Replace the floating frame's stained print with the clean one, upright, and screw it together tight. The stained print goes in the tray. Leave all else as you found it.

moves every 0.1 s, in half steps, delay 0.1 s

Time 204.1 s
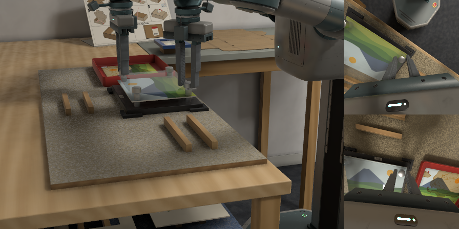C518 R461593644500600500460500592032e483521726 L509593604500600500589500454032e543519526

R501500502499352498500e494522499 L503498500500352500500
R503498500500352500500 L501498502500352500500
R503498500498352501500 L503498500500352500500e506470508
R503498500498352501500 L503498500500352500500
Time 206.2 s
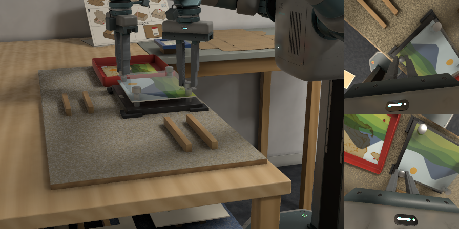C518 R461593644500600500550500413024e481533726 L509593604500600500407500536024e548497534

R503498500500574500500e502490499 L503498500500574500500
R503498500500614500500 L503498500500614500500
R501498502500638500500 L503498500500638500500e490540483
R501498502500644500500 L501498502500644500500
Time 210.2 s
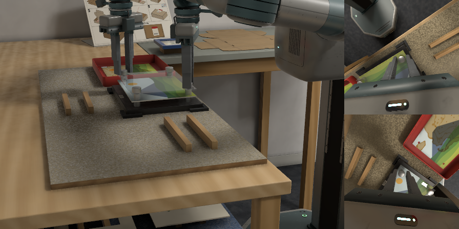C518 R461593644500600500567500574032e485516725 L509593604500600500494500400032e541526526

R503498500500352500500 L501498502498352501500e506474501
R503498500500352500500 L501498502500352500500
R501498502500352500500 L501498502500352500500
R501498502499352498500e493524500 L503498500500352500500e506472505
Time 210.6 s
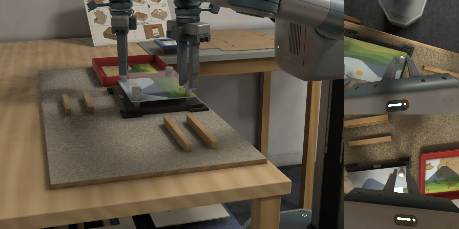C518 R461593644500600500490500600032e483520726 L509593604500600500570500429032e542521526

R501500502499352498500 L503498500500352500500
R501498502500352500500 L503498500500352500500
R503498500498352501500 L501498502500352500500e504472509
R503498500498352501500 L501498502500352500500
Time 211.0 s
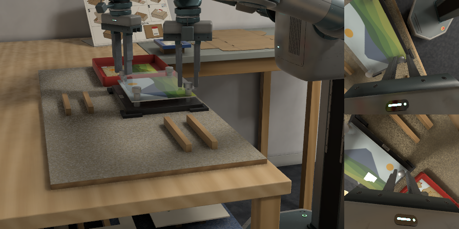C518 R461593644500600500420500559032e482524726 L509593604500600500600500504032e543517527

R503498500500352500500 L501498502498352501500
R500498500500352500500e497518495 L503498500500352500500e505468511
R503498500500352500500 L503498500500352500500
R503498500500352500500 L503496500500350500500
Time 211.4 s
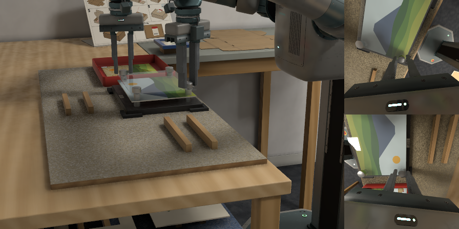C518 R461593644500600500402500480032e482527726 L509594604500600500564500577032e544512528

R503498500500352500500 L503498500500350500500e505466514
R501498502500352500500 L501498502500352500500
R501500502500352500500 L501498502500352500500
R501500502500352500500 L501498502500352500500e507464517
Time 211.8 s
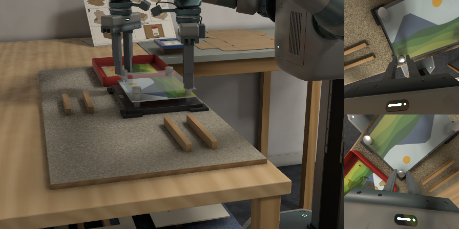C518 R461593644500600500449500414032e481530726 L509593604500600500485500599032e546505530

R503498500500352500500e499510498 L502498499500352500500
R503498500500362500500 L502498499500362500500
R503498500500402500500 L503498500500402500500
R502498499500446500500
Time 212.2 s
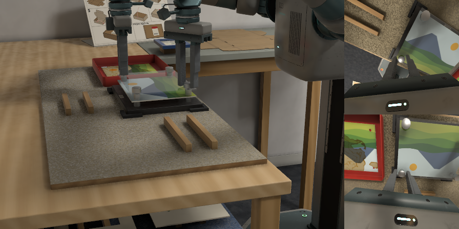C518 R461593644500600500528500404032e481532726 L509593604501600500417500556032e547499533

hold
R500498500500494500485 L501498502500496500485
hold
hold
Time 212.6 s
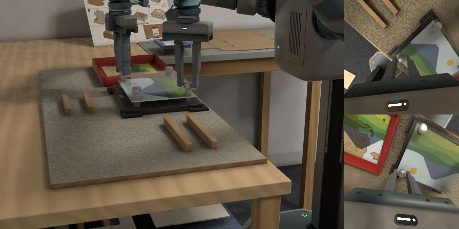C518 R461593644500600500550500414032e481532726 L509594604501600500407501536024e547497534

hold
R503498500500512500500 L503498500501510502500
R503498500500552500500 L503498500501550502500
R503498500500596500500 L503498500501596502500e494528487
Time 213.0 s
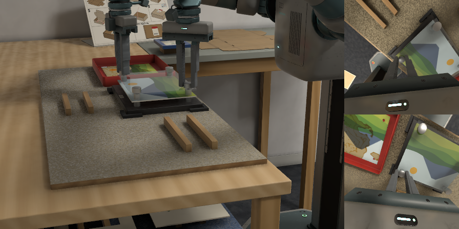C518 R461593644500600500547500412024e481532726 L509594604500600500408500539024e547498534

R503498500501628502500 L503498500500628500500
R503498500501642502500 L501498502500642500500
R503498500501646502500 L501498502500646500500
R503498500500648500500e503486498 L501498502500648500500e490540485
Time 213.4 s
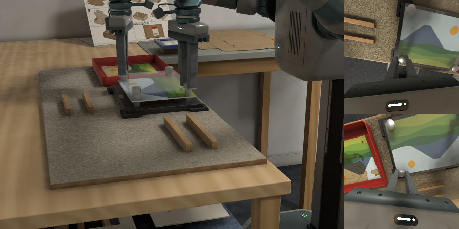C518 R461593644500600500480500402024e481531726 L509594604500600500453500588024e546502532

R503498500500648500500 L501498502500648500500
R503498500500648500500 L501498502500648500500
R503498500500648500500 L501498502500648500500e491538487
R503498500500648500500 L501498502500648500500
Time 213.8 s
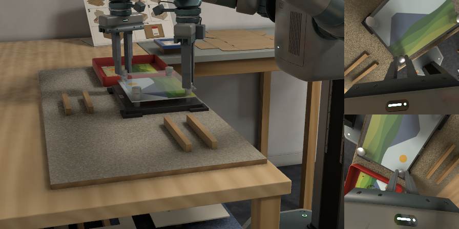C518 R461593644500600500414500449024e481528726 L509594604500600500534500594024e545509529

R503498500500648500500 L501498502500648500500e491532491
R503498500500648500500 L501498502500648500500
R503498500500648500500e504480495 L501498502500648500500
R503498500500648500500 L501498502502648499500
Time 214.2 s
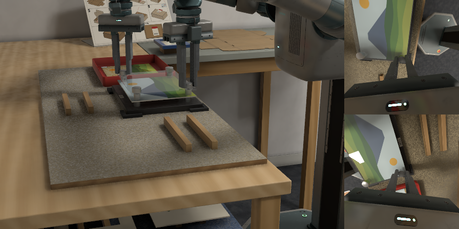C518 R461593644500600500404500529024e482526726 L509594604500600500593500538024e544514528

R503498500500648500500 L501498502502648499500e492532496
R503498500500648500500 L501498502500648500500
R503498500500648500500 L501498502500648500500
R503498500500650500500e505476494 L501498502500648500500e493530497
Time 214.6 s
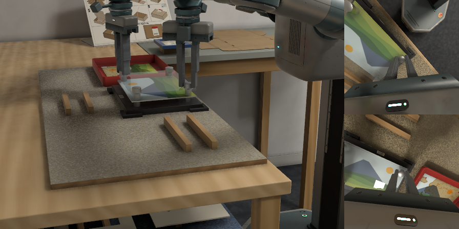C518 R461594644500600500457500590024e483522726 L509594604500600500590500457024e543519526

R503498500500650500500 L501498502500648500500
R503498500500648500500 L503498500500648500500
R501498502500648500500 L503498500500650500500e493528497
R501498502500648500500 L503498500500650500500
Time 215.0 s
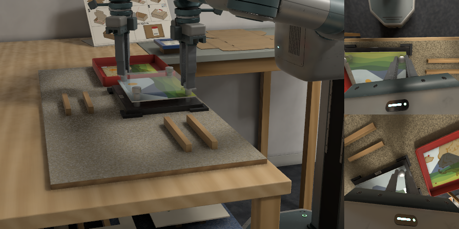C518 R461594644500600500539500592024e484518726 L509594604500600500528500404024e542524526

R501498502500648500500 L503498500500648500500
R501498502500638500500 L503498500500638500500e494526499
R501498502500598500500 L503498500500598500500
hold
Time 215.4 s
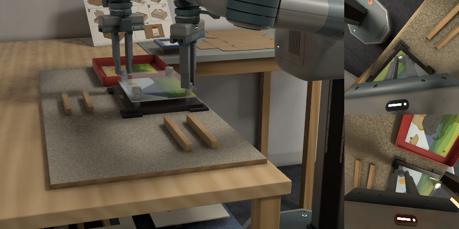C518 R461594644500600500593500536024e485514725 L509594604500600500450500413024e541528525

hold
R501498502500506500500
hold
hold
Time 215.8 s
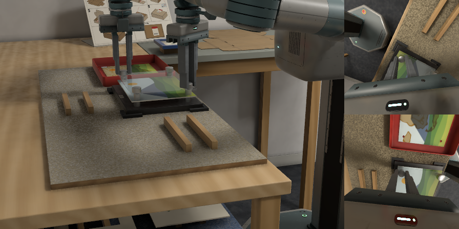C518 R461594644500600500598500522024e485513725 L509594604500600500438500422024e541529525

R503498500500500500510 L503498500500500500510
R503498500500500500508 L503498500500500500508
R503498500
hold
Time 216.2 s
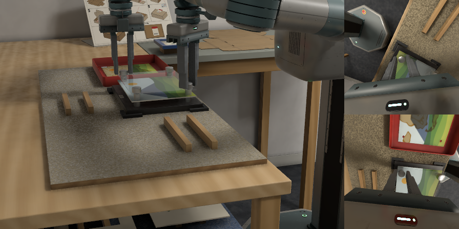C518 R461594644500600500598500522032e485513725 L509594604500600500438500422032e541529525

L501498502
R501498502500470500500 L501498502500470500500
R503498500500426500500 L501498502500426500500
R501498502500386500500e493522497 L501498502500386500500e502480503
R501498502500364500500 L501498502500364500500
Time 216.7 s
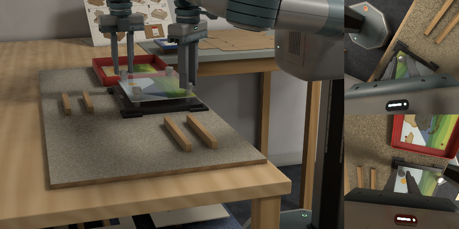C518 R461594644500600500593500535032e485514725 L509594604500600500450500414032e541529525

R501498502500356500500 L501498502500356500500
R503498500500352500500 L503498500500352500500e503476505
R503498500498352501500 L503498500500352500500
R501498502498352501500 L503498500500352500500
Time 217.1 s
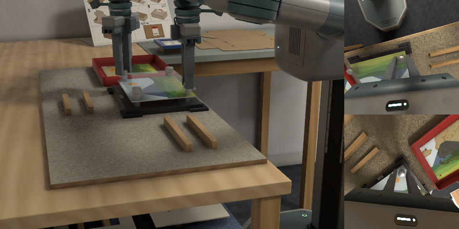C518 R461594644501600500541500591032e484518725 L509594604500600500525500403032e541525526

R502498503498352501500 L503498500500352500500e505470507
R501498502498352501500 L501498502500352500500
R503498500500352500500e495520496 L501498502500352500500
R503500500500352500500 L501498502500352500500
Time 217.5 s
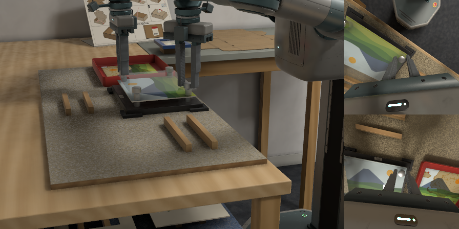C518 R461593644500600500460500592032e483522726 L509594604500600500589500454032e543520526

R502498499500352500500 L503498500500352500500
R503498500500352500500 L503496500500352500500e504470509
R501498502500352500500 L503498500500352500500
R501498502498352501500 L501498502500352500500
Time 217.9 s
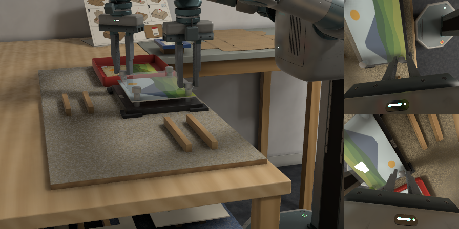C518 R461594644500600500405500532032e482525726 L509594604500600500594500535032e544516527

R501500502498352501500e496518498 L501498502500352500500e504468512
R503500500500352500500 L503498500500352500500
R503498500500352500500 L503496500500352500500
R503498500500352500500 L503498500500352500500e506466513
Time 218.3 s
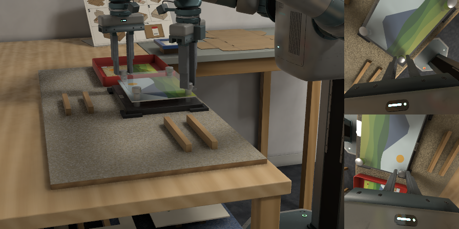C518 R461594644500600500413500451032e482528727 L509594604500600500537500593032e545510529

R501498502500352500500 L502498499500352500500
R501498502500352500500 L501498502500350500500
R501498502500352500500 L501498502500350500500e505464518
R503498500500352500500 L501498502500352500500
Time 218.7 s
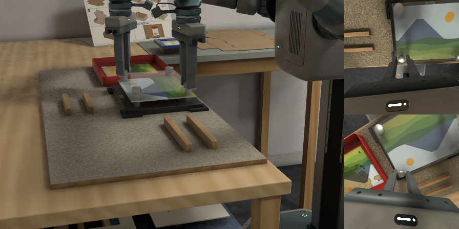C518 R461594644500600500478500403032e481531726 L509594604500600500456500590032e546504531

R503498500500352500500e498512497 L503498500500352500500e508458521
R502498499500352500500 L503498500500352500500
R501498502500380500500 L503498500501380502500
R501498502500424500500 L501498502501426502500
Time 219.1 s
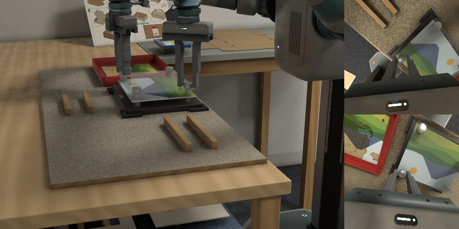C518 R461593644500600500557500418032e481533726 L509594604500600500404500527032e547497534

hold
R503498500498490501468 L501498502500490500468
hold
hold
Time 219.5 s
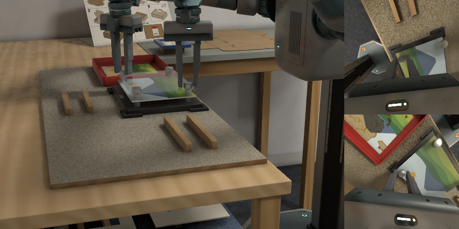C518 R461593644500600500581500441024e481534726 L509594604500600500400500495024e548495535

hold
hold
R503498500500528500500 L503498500500530500500
R503498500500574500500 L503498500500574500500e493524490
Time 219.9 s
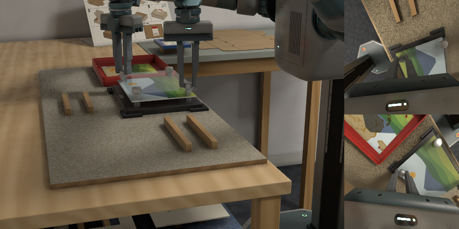C518 R461593644500600499580500441023e481534727 L509594604500600500400500495024e548494535

R503498500502614499500 L503498500500614500500
R503498500502638499500e502484496 L503498500500636500500
R503498500502644499500 L502498499500644500500
R503498500500648500500 L502498499500648500500e488542484
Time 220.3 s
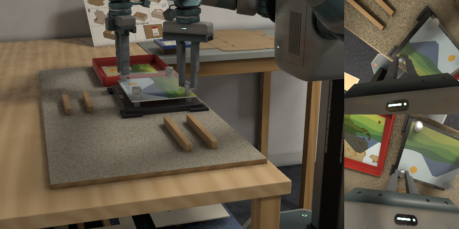C518 R461594644500600500532500405023e481533726 L509594604500600500415500553024e547499533

R501498502501648502500 L502498499500648500500
R501498502500648500500 L501498502500648500500
R501498502502648499500 L501498502500648500500e488540486
R501498502502648499500 L501498502500648500500
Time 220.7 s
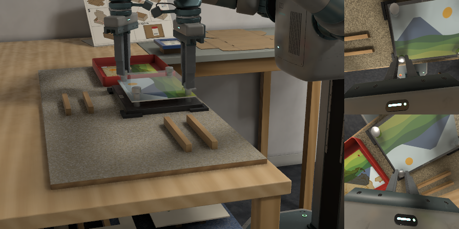C518 R461594644500600500451500413023e481530727 L509594604500600500483500598024e546506530

R503498500502648499500 L501498502500648500500
R503498500502648499500e503482493 L501498502500648500500e491536491
R503498500500648500500 L501498502500648500500
R503498500500648500500 L501498502500648500500
